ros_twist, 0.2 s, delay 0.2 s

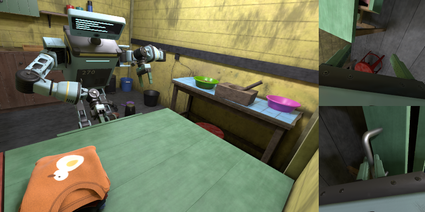R 606 -144 692, 76 0 -65, 65 0 76, 12. L 544 182 901, 47 -1 -88, -88 1 -47, 97. Base. Camera 1351 -446 1203, -66 63 -41, 65 75 12

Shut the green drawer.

right_twist: {linear: {x: 0.103, y: 0.000, z: 0.000}, angular: {x: 0.00, y: 0.00, z: 0.00}}
right_gripper: {position: 0.000}
left_twist: {linear: {x: 0.000, y: 0.000, z: 0.000}, angular: {x: 0.00, y: 0.00, z: 0.00}}
left_gripper: {position: 0.097}
cmd_vel: {linear: {x: 0.000, y: 0.000}, angular: {z: 0.00}}
